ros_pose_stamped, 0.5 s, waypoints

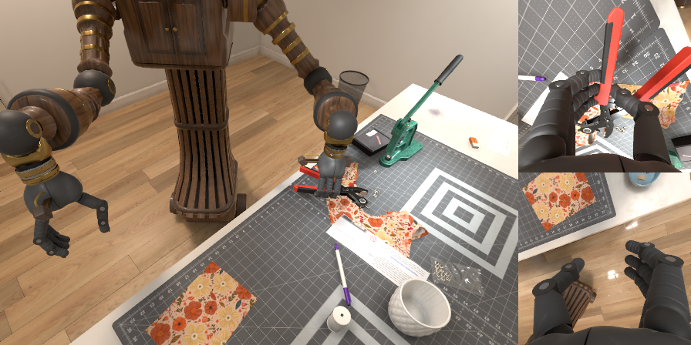R 760 -88 207, 26 22 -94, 51 -86 -6, 62, tips 0 -41 145, 23 39 146, 0 39 146, -23 39 146. L 506 483 79, 8 0 -100, -100 3 -8, 10, tips 0 15 145, 23 -12 146, 0 -13 147, -23 -14 146. Camera 1069 260 740, -69 3 -73, -1 100 4
right_pose: {position: {x: 0.7599, y: -0.0881, z: 0.2072}, orientation: {x: -0.951, y: -0.255, z: -0.156, w: 0.074}}
right_gripper: {position: 0.0616}
right_thumb: {thumb_x: 0.0000, thumb_y: -0.0406, thumb_z: 0.1446}
right_index: {index_x: 0.0230, index_y: 0.0387, index_z: 0.1463}
right_middle: {middle_x: 0.0000, middle_y: 0.0387, middle_z: 0.1463}
right_ring: {ring_x: -0.0230, ring_y: 0.0387, ring_z: 0.1463}
left_pose: {position: {x: 0.5064, y: 0.4832, z: 0.0792}, orientation: {x: -0.696, y: 0.717, z: -0.025, w: 0.028}}
left_gripper: {position: 0.0097}
left_thumb: {thumb_x: 0.0000, thumb_y: 0.0146, thumb_z: 0.1445}
left_index: {index_x: 0.0230, index_y: -0.0120, index_z: 0.1461}
left_middle: {middle_x: 0.0000, middle_y: -0.0128, middle_z: 0.1465}
left_ring: {ring_x: -0.0230, ring_y: -0.0140, ring_z: 0.1459}

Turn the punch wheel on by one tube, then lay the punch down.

right_pose: {position: {x: 0.7600, y: -0.0884, z: 0.2071}, orientation: {x: -0.950, y: -0.261, z: -0.156, w: 0.075}}
right_gripper: {position: 0.0614}
right_thumb: {thumb_x: 0.0000, thumb_y: -0.0405, thumb_z: 0.1446}
right_index: {index_x: 0.0230, index_y: 0.0386, index_z: 0.1461}
right_middle: {middle_x: 0.0000, middle_y: 0.0386, middle_z: 0.1461}
right_ring: {ring_x: -0.0230, ring_y: 0.0386, ring_z: 0.1461}
left_pose: {position: {x: 0.4971, y: 0.5027, z: 0.0283}, orientation: {x: -0.724, y: 0.689, z: -0.018, w: 0.017}}
left_gripper: {position: 0.0000}
left_thumb: {thumb_x: 0.0000, thumb_y: -0.0105, thumb_z: 0.1315}
left_index: {index_x: 0.0230, index_y: -0.0001, index_z: 0.1413}
left_middle: {middle_x: 0.0000, middle_y: 0.0018, middle_z: 0.1406}
left_ring: {ring_x: -0.0230, ring_y: 0.0038, ring_z: 0.1379}
